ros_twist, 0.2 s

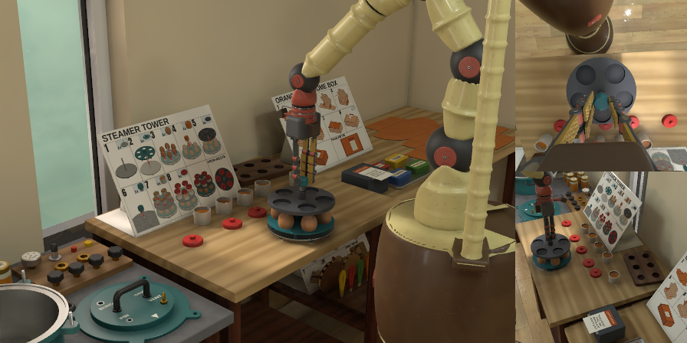R 422 -106 159, 0 0 -100, 49 87 0, 30. Base. Camera 75 1824 928, 22 -91 -36, -97 -24 0

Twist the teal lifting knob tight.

twist: {linear: {x: 0.000, y: 0.000, z: 0.000}, angular: {x: 0.01, y: -0.04, z: -1.53}}
gripper: {position: 0.024}
cmd_vel: {linear: {x: 0.000, y: 0.000}, angular: {z: 0.00}}
